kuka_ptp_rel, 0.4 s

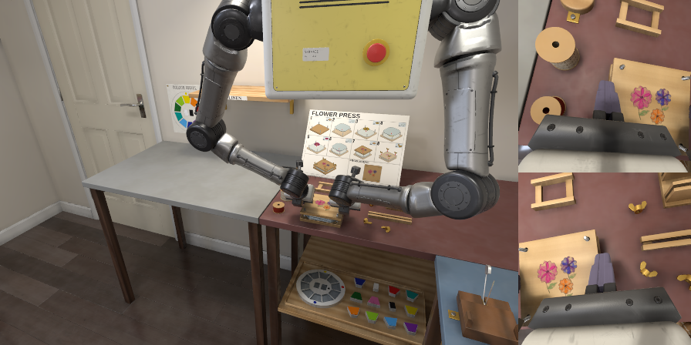R joints -23 9 -46 97 -57 -58 -101, 229 -63 50, 69 -14 -71, -18 -98 1, 0. L joints 23 30 -105 101 -31 -73 -76, 259 91 50, 70 -11 -71, -17 -99 -1, 0. Torso joints 663. Base. Camera -744 14 633, 88 21 -43, 21 -98 -5

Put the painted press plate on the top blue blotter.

R: PTP_REL {A1 -1.62, A2 2.19, A3 0.57, A4 5.58, A5 2.42, A6 -1.50, A7 -2.77}
R: GRIP(0.2)
L: PTP_REL {A1 1.15, A2 2.97, A3 0.11, A4 4.75, A5 0.90, A6 -0.80, A7 -1.98}
